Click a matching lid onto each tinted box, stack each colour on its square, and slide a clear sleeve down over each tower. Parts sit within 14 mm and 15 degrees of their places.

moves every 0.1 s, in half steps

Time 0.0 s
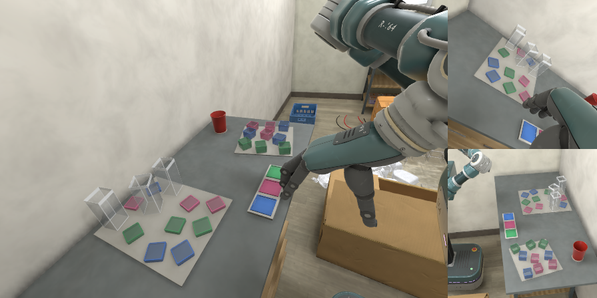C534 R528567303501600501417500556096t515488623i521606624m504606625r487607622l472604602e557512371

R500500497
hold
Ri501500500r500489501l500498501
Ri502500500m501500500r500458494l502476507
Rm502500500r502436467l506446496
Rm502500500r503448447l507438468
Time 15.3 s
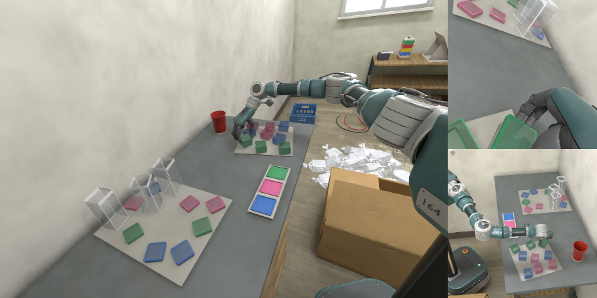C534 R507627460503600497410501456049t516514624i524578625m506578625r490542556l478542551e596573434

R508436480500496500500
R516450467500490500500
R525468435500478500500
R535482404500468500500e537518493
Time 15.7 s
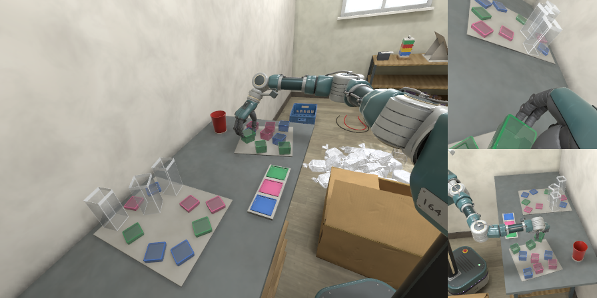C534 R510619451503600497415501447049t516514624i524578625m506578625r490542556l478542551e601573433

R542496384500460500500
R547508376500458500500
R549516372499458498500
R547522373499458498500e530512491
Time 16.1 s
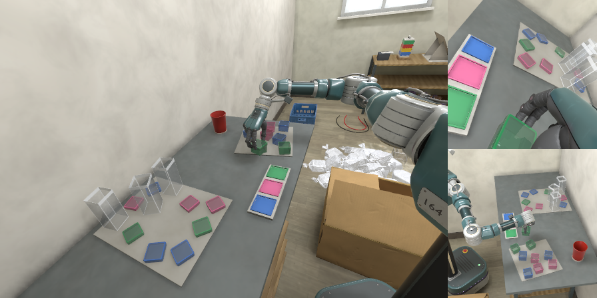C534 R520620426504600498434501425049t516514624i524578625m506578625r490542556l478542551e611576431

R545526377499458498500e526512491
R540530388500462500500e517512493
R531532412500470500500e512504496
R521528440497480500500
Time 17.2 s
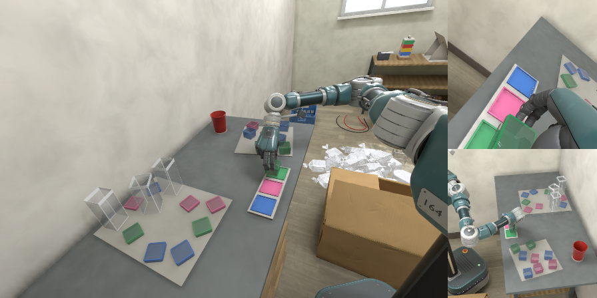C534 R529628404504600499456501410049t516514624i524578625m506578625r490542556l478542551e616577430

R497502500
hold
hold
hold
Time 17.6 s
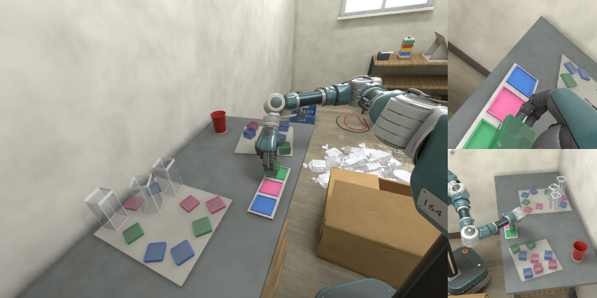C534 R528628404504600499456501410049t516514624i524578625m506578625r490542556l478542551e615577430

R518502502
R535508507497500500500
R532512507
R518514504
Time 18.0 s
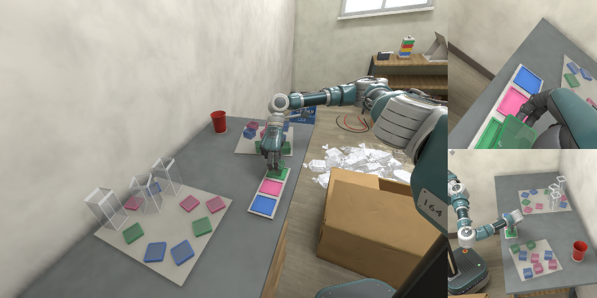C534 R533629405504600497456499410049t516514624i524578625m506578625r490542556l478542551e620578428

R506512501
R500510500
R499506498
hold
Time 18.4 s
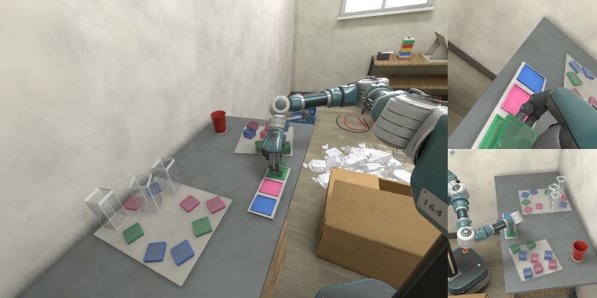C534 R534631406505600497456499410049t516514624i524578625m506578625r490542556l478542551e620578428

hold
Rt501525495i499488498m500488497
Rt501500500i500499500m500499500
Rt500499500i500501500m500501500
Rt500499500i500502500m500502500
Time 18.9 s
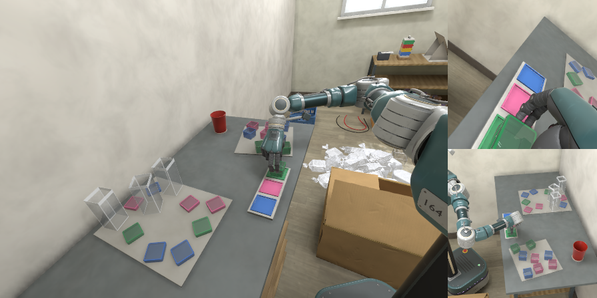C534 R534632406505600497456500410053t516511624i524579625m506579625r490542556l478542551e620578428

Rt500499500i500502500m500502500
Rt500499500i500503500m500502500
Rt500492499i500508500m500508500r500500503l501498502
Rt500492500i500509500m500509500r500499504l500499503
Rt499495500i499505500m500506500r500498508l501498505
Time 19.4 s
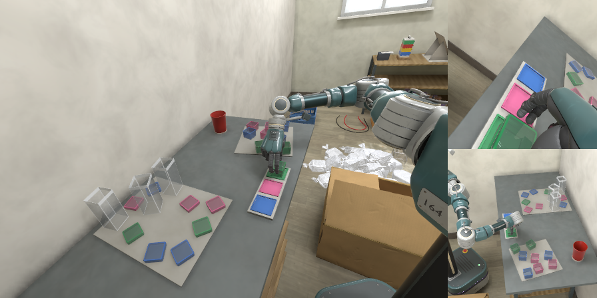C534 R534632406505600497456500410067t516505624i524587625m506587625r490542558l478541553e620578428

Rt499500500l500499503
R499488496
R497468495500502500500t500501500r500500502l501499503
R481456487500506500500r500500502e486500505
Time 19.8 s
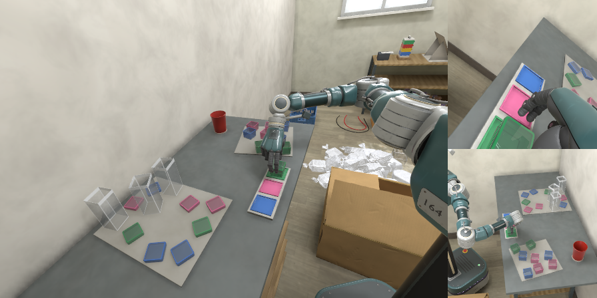C534 R533629405505600497456500410069t515505624i523588625m506589625r490540564l478540556e620578428

R451462473500514500500e465498513
R419478455500524500500l500500502e439488521
R395494442500532500500t500501500e415474526
R384504433500534500500e400470525
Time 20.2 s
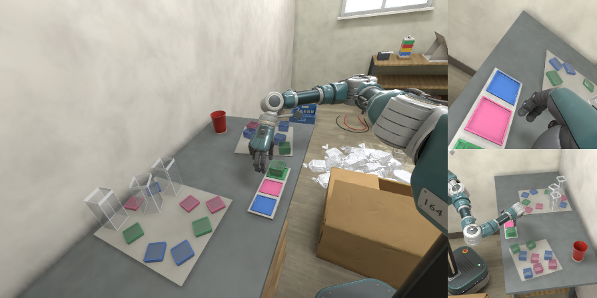C534 R519624398504600497443500418069t515505624i523588625m506589625r490540566l479539559e609575432

R380514431500536500500e389464520
R380518431501536502500e379466510
R381522433501536502500
R382524434501536502500
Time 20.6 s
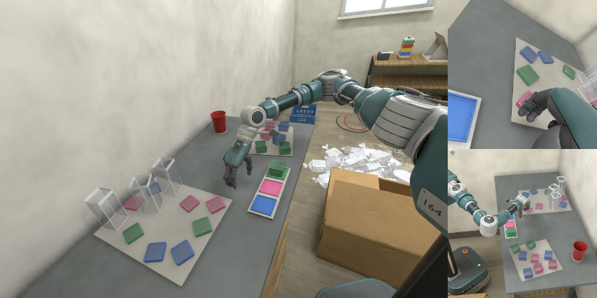C534 R495628384504600497424501435068t515505624i523588625m506589625r490540566l479539560e585568434

R388528435501534502500
R406528444501530502500
R431524458501522502500
R458516476500514503500
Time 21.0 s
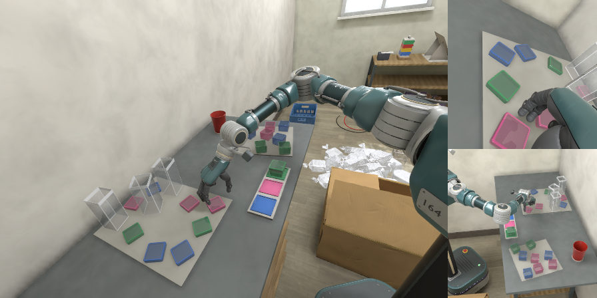C534 R475633373504600497413502451068t515505624i523588625m506589625r490540566l479539560e562562430

R483506490
R498500497
hold
hold
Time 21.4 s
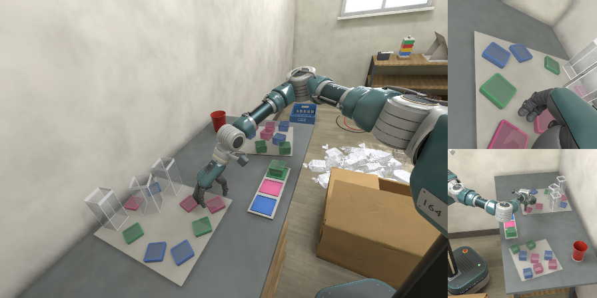C534 R473634372503600497411501454068t515505624i523588625m506589625r490540566l479539560e559562429

hold
hold
R504500499
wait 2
R502498499
hold
R502500499
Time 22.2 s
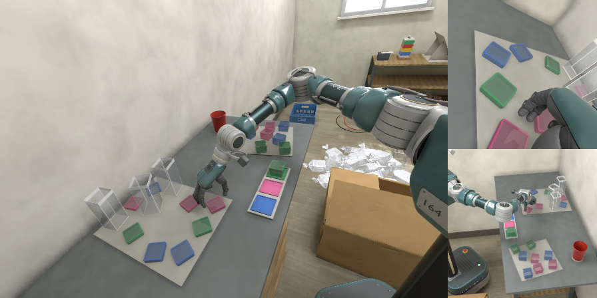C534 R473634372503600497411501454068t515505624i523588625m506589625r490540566l479539560e559562429

R503514498
R502528496
R500528497503500500500
R502520499
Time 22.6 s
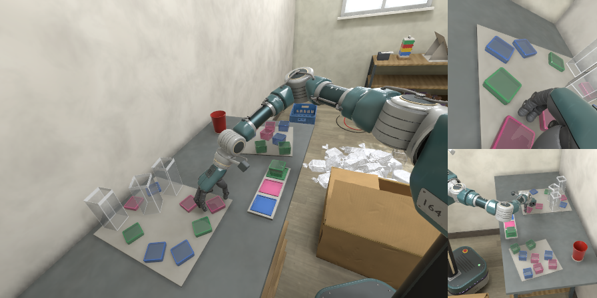C534 R473639372503600498412501453068t515505624i523588625m506589625r490540566l479539560e558563428

hold
hold
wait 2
Rt500504500i500497500m500497500
Rt500506500i500495500m500495500
